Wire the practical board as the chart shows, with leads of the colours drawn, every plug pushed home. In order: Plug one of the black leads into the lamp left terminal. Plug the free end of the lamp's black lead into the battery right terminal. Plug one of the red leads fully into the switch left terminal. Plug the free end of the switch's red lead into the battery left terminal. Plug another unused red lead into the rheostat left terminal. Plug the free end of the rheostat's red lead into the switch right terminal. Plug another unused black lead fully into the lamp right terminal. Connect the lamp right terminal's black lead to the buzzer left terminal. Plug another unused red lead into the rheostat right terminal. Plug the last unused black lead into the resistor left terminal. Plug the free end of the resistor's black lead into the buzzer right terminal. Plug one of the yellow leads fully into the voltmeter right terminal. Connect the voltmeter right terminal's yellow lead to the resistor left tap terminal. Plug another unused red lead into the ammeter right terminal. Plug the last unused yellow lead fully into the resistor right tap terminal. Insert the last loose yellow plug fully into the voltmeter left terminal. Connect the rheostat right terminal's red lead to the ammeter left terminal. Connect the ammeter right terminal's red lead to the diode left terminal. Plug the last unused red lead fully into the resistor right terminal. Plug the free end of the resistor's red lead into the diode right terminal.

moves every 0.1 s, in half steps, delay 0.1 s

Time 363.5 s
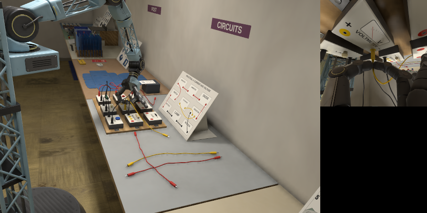C523 R457649618484571432596495473000t500486658i530623658m500509660r470621661e430498626

R497522503t500516491i500492506m500476484r500493506
R499526502t500516490i500492506m500475482r500495504
R500526503i500492506m500475484r500495503
R500526503i500492505r500496503
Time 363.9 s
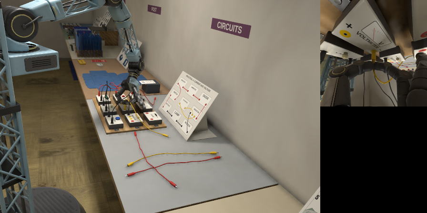C523 R456649618484572432596495473000t500488656i530614666m500508658r470612667e430499626

Ri500492505
Ri500492505
Ri500492505r500501499
Ri500492504
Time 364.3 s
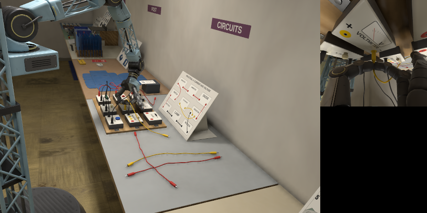C523 R456649618484572432596495473000t500488656i530604672m500508658r470608670e430499626

Rt500514492i500496502m500476485
R500516503t500506496i500505497m500487492r500505496
R500508503t500490501i500516490m500508500r500515489
R500508503t500480503i500519488m500523502
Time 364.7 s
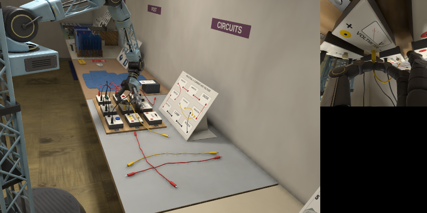C523 R456649618484572432596495473000t500488656i530602673m500508658r470605672e430498626

R499506504t500478504i500518488m500526503r500520484
Rt500481503i500513490m500520502r500514489
Rt500490501m500508500
Rr500503497
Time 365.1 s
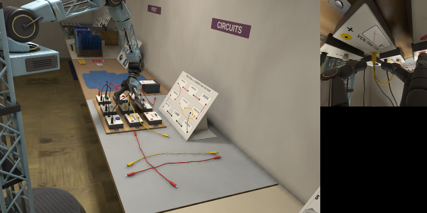C523 R456650619484572432596495473043t500467659i530623659m500533660r470623659e430499626

R500500500
R500494503t500500499
R502488507
R504478517
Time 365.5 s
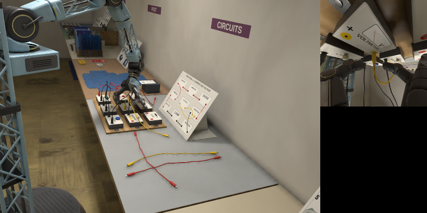C523 R457649619484572432596495473046t500464658i530625657m500533660r470625657e429498626

R507470524
R511460530503502500500
R516452531507504498500
R527444527517508496500
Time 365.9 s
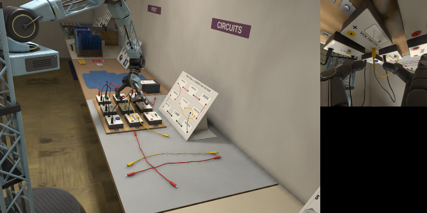C523 R458642624484573433596495472046t500464658i530625657m500533660r470625657e428493625

R537438518526514493500e517422444
R551434501534520487500e524404421
R558436486540526483500e521396406
R560442472541534479500
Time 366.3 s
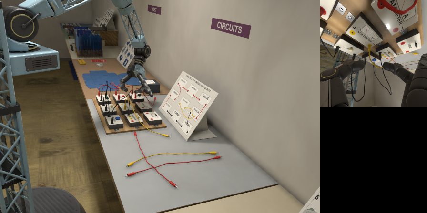C523 R467630627484585451592495461046t500464658i530625657m500533660r470625657e431474611

R558450457536540475500
R559460445531544471500
R555468436528548469500
R553474432527550470500
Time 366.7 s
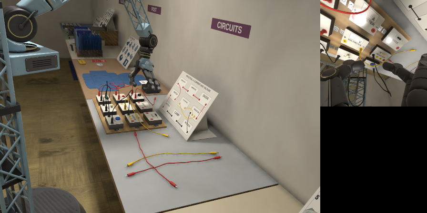C523 R479620618491597477575492434046t500464658i530625657m500533660r470625657e431457594

R553476432527550473500
R547478440526544478500
R539480449522536482500
R526486465517526488500
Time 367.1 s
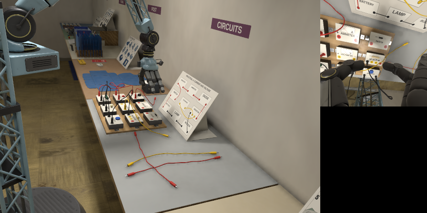C523 R490615605504600497547495412046t500464658i530625657m500533660r470625657e431448580

R519492477512518492500
R509498489
hold
R499498502500500500500
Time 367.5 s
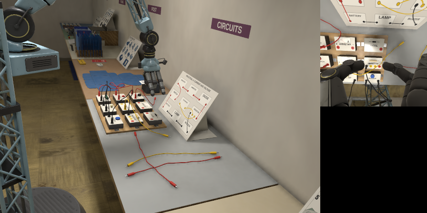C523 R493614601509600503537500407046t500464658i530625657m500533660r470625657e432447575

hold
R503500497m500498500
R507504488501504498500t500504500m500495500
R515508476501506496500t500507500m500492500
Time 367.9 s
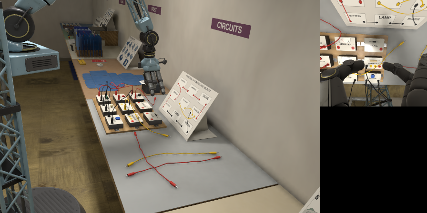C523 R494614601509599503536500407045t500464658i530625657m500533660r470625657e432447574

R527512452501512493500m500495500
R536516431500518490500t500505500m500495500
R547522412502522488500t500504500m500496500
R554528400503526487500
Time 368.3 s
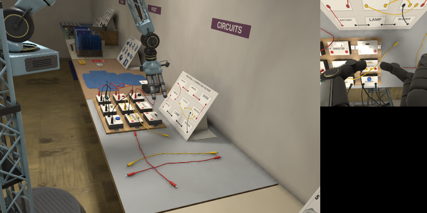C523 R500617589515599503527499404032t500471658i530625657m500526660r470625657e436449570

R558530395503526484500t500503500
R558532395502526478500t500500499m500498499
R552542403502526473500t500505497i500497502m500490496r500495504
R548552410504526467500t500501500i500500499m500500501r500500501
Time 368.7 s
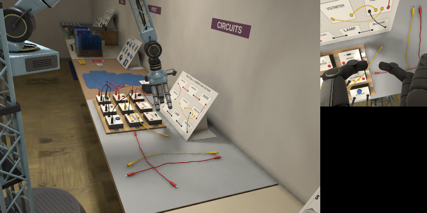C523 R512623567528596501508499400026t500473658i530625657m500522659r470625657e444454562

R544562425505524460500t500503499i500499500m500496499r500499501e549560491
R538568435503522456500t500500501i500502498m500505502r500503498e553578508
R529572449503518453500e559594510
R525576454504516451500e566610495
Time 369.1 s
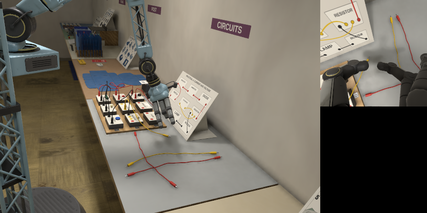C523 R522636552553585497491502400022t500476657i530624657m500520659r470625657e455470559

R518578466506514455500e565620484
R510580482505510463500e557624490
R495572506501506470500
R482558532495502481500
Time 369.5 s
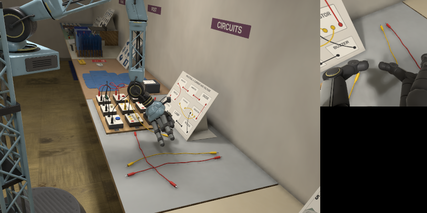C523 R526652545573568494484509402024t500475658i530624657m500523660r470625657e466493558

R474538551488500490500
R470522561477500497500
R469512563473500501500
R473504558475500502500
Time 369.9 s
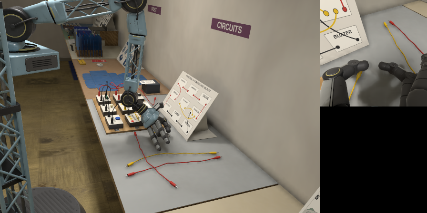C523 R521659555577562487484499401024t500475658i530624657m500523660r470625657e464502577

R479502545480500502500
R485502531485500503500
R492500519
hold
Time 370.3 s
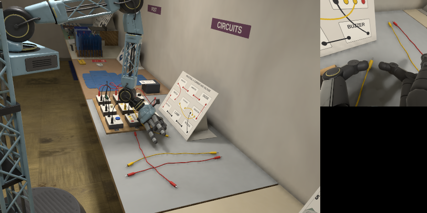C523 R517660563576561479484486402024t500475658i530624657m500523660r470625657e459503589

R499500502
hold
hold
hold
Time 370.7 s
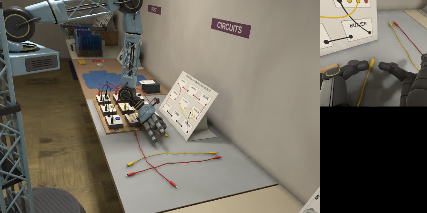C523 R517660564576561479484485402024t500475658i530624657m500523660r470625657e459503589

R503508500
R507520501498498499500
R507532501
R506536499500498500500e506536505
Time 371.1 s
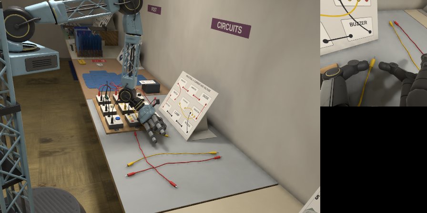C523 R517663564576561479485485402024t500475658i530624657m500523660r470625657e460507589

R503530500
R502518501
hold
R498510499
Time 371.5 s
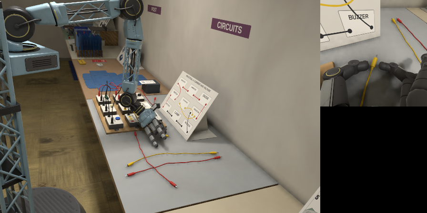C523 R518667564577561480485486402023t500477657i530624657m500523660r470625657e461510589

R498510499t500498502
Rt500497502
hold
R501510496
R502510491t500496503
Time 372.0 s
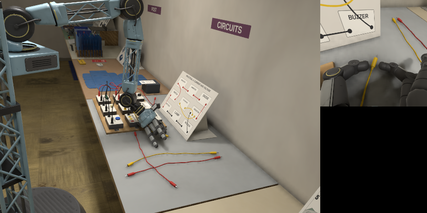C523 R518667564577561480486487402023t500477656i530624657m500523660r470625657e461510589

hold
R504510493
Rr500500499
Rt500497504
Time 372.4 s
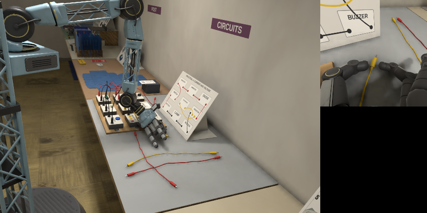C523 R518667564577561481486487402025t500475657i530624657m500523660r470625657e461510588

Rt500500502m500499500
Rt500504501m500495500r500500501
hold
Rt500504501m500495500
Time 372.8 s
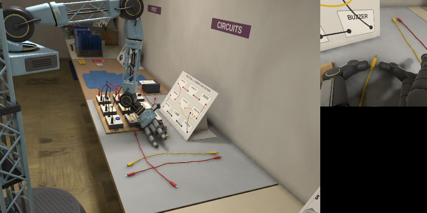C523 R519667564577561481486487402021t500476657i530624657m500520660r470626656e461510588

Rt500503501m500495500r500499501
Rt500503501m500495500
Rt500503501m500495500
Rt500504501m500495500
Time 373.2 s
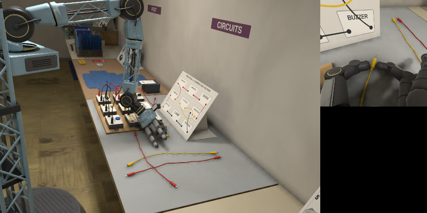C523 R519667564577561480486487402012t500479657i530624657m500514660r470625656e461510588

Rm500495500
Rt500504500m500495500
Rt500504500m500499500
Rt500504498i500498502m500492495r500497503
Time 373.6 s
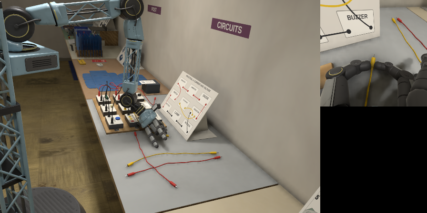C523 R519667563577561480485486402005t500482657i530624657m500510661r470625656e461510588

Rt500510495i500496504m500483488r500493506
Rt500514492i500493506m500475482
Rt500514492i500492506r500492507
Rt500516492i500492506m500474482
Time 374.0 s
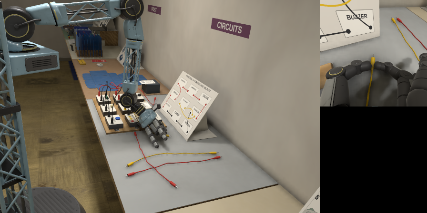C523 R519667563576561480485486402005t500483657i530619661m500510660r470623659e461510589

Rt500516491i500492506r500492506
Ri500492505m500474481r500490508
Ri500492505
R498508499i500492505r500492506
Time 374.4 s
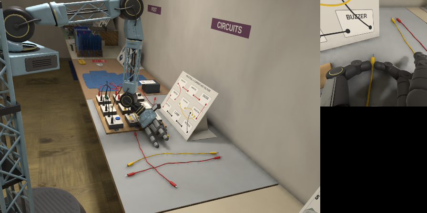C523 R519667563576561479485485402004t500483657i530609668m500510661r470620661e461510589

R498502499i500492505r500492506
R501492498502498501500i500492505r500492506
R505474497506500508500i500492504r500492506
R506454492513502516500r500492506e500424456
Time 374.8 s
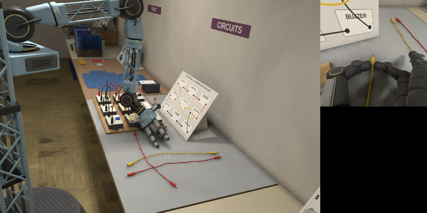C523 R519666563575562479486485402004t500483657i530600674m500510661r470615665e461506587

R507440485520504527500t500514492i500496502m500476482r500492505e490394450
R508434484523506535500t500513493i500497501m500477483r500492505e485380433
R502436491522508542500t500515491m500475481e482382421
R497442497521508546500m500474480r500494503e480394421
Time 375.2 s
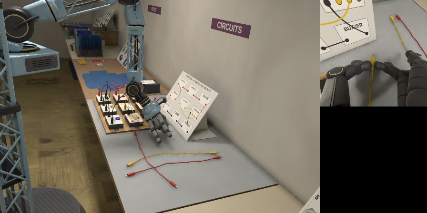C523 R520654560561578486484495401004t500483658i530595676m500510661r470606671e458484575

R491446505520508548500e476412438
R486450514517508548500r500496502e474434468
R481452520516506547500t500516490i500501500r500496502e475452490
R476454529515506548500e482468493
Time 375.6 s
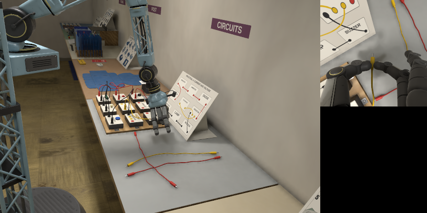C523 R517644562532594495478502402004t500483658i530594676m500509661r470600674e453470567

R471456528515506551500
R469458529516506552500r500497501e507492457
R458466535516506552500e515506453
R448476538516504552500e521518463
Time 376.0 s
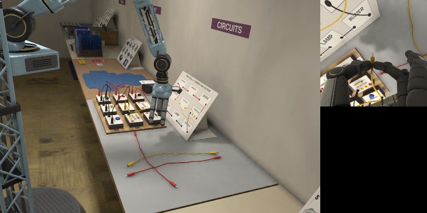C523 R510635568498600505472504404004t500483658i530595676m500509661r470596676e453467561

R437490544516502550500e524530474
R431500546517502545500
R426508548516504544500
R424512548515504541500
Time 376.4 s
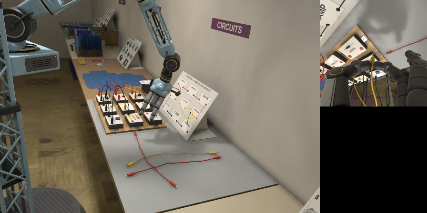C523 R496633578467593516468505405004t500483658i530595676m500509661r470595676e458473558

R422520550513504537500
R421526546513504531500
R419534542511506525500
R425540534507506516500
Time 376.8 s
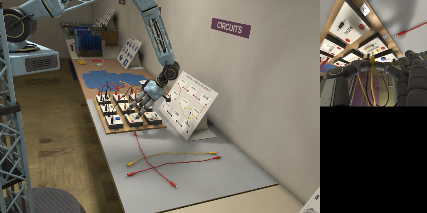C523 R479637588446581525464505407004t500482658i530595676m500509661r470595676e462482557

R440542528505506509500
R458538520503504505500t500515491i500499500m500477483r500499500e514530493
R477530509t500516490m500475481
R490518502502502501500t500515491m500477483
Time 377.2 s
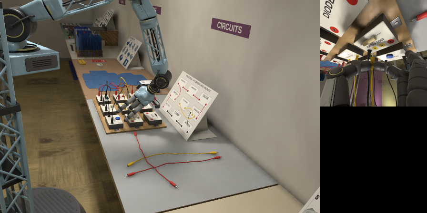C523 R468646593442576529461505408004t500482658i530594677m500509661r470594676e465488557

R496508502t500511493i500499501m500482487r500498501
Rt500508495i500497501m500487491r500497502
Ri500498501m500487492r500498501
Ri500500499r500501500
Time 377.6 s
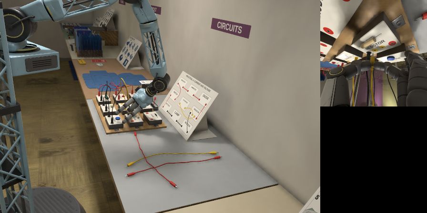C523 R467647593442576530460506408004t500482658i530592677m500509661r470592677e465489556

Ri500502499
R501502498499500502500
R502506494498500509500
R501508493499500514500
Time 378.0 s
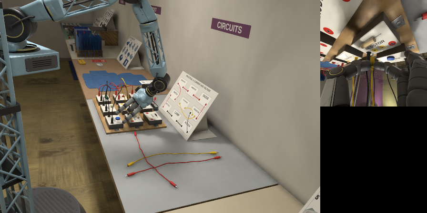C523 R467648593441575529460505408004t500482658i530593677m500509661r470594677e466491557

R501510496
R500508497
hold
hold
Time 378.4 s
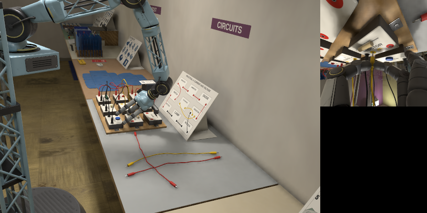C523 R467649592437572529460502408004t500482658i530594676m500509661r470594677e467494557

hold
R497502503
R497504503
R497508503
R500510500i500501500m500486491r500501499
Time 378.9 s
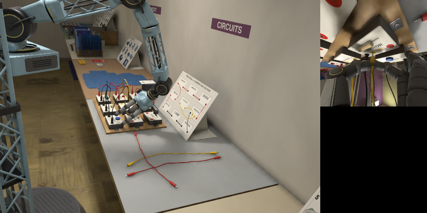C523 R467650592437572529460502408004t500482658i530594676m500509661r470594677e467495557

R501510498t500510493m500484489
R503510500t500512493m500482488
R503508500t500514492m500479486
Rt500515491m500477484
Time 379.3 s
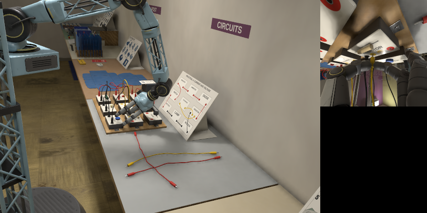C523 R467652592437572529460502408004t500482658i530595676m500509661r470595676e468496557

R500502500500500500500t500517489m500475482
R500502500
hold
hold
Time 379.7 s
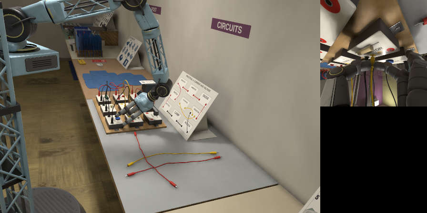C523 R467652592437572529460502408004t500482658i530595676m500509661r470595676e468497557

R500504500
R500506500
R500510500
R500516500
R499518502
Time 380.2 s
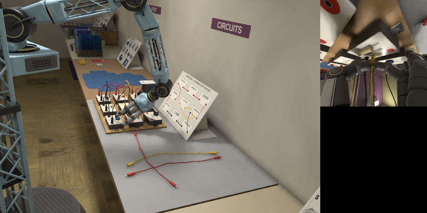C523 R467653592437572529460502408004t500482658i530595676m500509660r470595676e468497557

R497518500
R497516500
R497512500
hold
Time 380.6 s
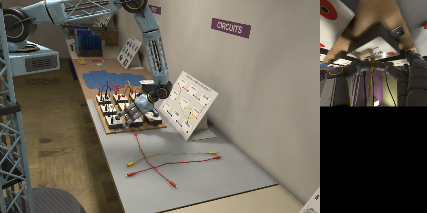C523 R468654592437572529460502408004t500482658i530595676m500509660r470595676e468499557

hold
hold
hold
hold
hold
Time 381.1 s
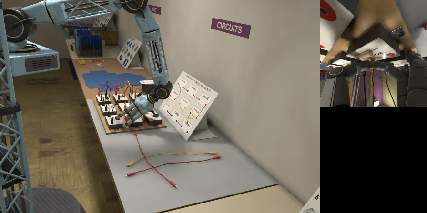C523 R468655592437572529460502408004t500482658i530595676m500509660r470595676e468499557

Rt500511493m500483490
Rt500503499m500496498
Rt500499500m500500501
Rm500501500
Rt500498500m500501500
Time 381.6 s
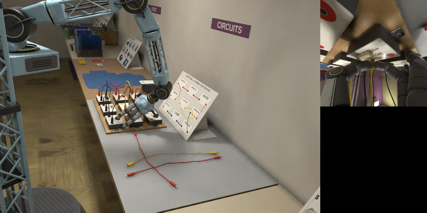C523 R467655592437572529460502408005t500482658i530595676m500510661r470595676e468499557

Rt500498500m500502499
Rt500495500m500504500
Rt500492500i500506497m500510500r500512494
Rt500491500i500522487m500512500r500520489
Rt500490501i500522486m500513500r500520488
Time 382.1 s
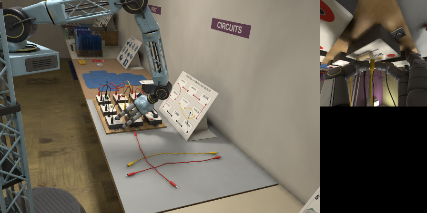C523 R467655592437572529460502408017t500476658i530598675m500516660r470601673e468500557

Rt500490500i500517489m500512500r500516489
Rt500490502i500512491m500511500r500511491
Rt500489507m500511504r500508494
Rt500489511i500504496m500512509r500505496
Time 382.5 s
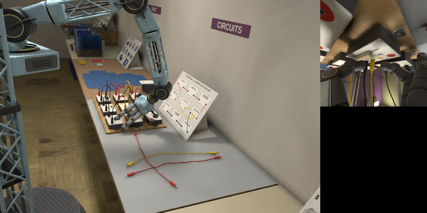C523 R467655592437572529460502408043t500465659i530622660m500531660r470621660e468500557

Rt500488515m500510512
Rt500489512i500501499m500509512
Rt500489509
Rt500488506
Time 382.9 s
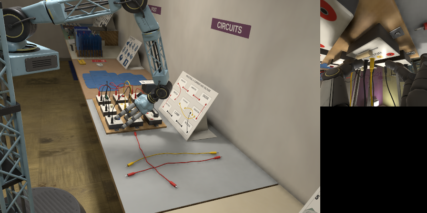C523 R468654592438572530460503409062t500460671i530624657m500545674r470625657e468498556

Rt500490502
Rt500490501
Rt500490500
Rt500489500
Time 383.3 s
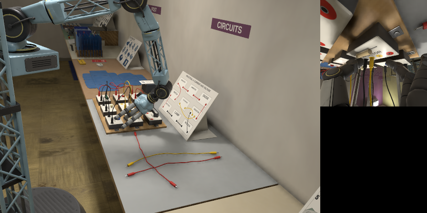C523 R467654592438572531460504409062t500461673i530624657m500546676r470625657e468498555

Rt500487501
Rt500485502
Rt500485503
Rt500484503
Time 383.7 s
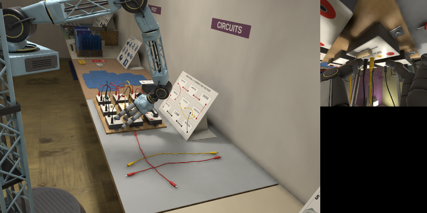C523 R467654592437572531460504408066t500457672i530624657m500545676r470625657e468499556

Rt500485503
Rt500485503
R501510506t500486503
R502504504t500487503
